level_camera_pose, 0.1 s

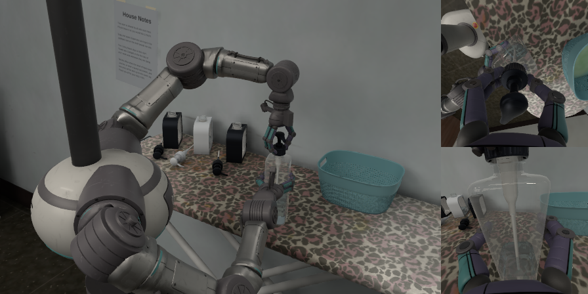R 133 534 971, 32 0 95, 95 0 -32, 51, tips 0 -32 96, 8 31 97, -8 30 97. L 133 458 972, 0 100 -1, 88 1 47, 24, tips 0 18 95, 8 -17 97, -8 -17 96. Camera 1385, 0 42 91, 100 1 0
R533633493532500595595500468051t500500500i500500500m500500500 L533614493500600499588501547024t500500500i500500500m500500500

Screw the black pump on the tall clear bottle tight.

R533634493532500595595500468036t500529493i500476495m500476496 L533615493499600499596501527009t500473486i500521491m500521491
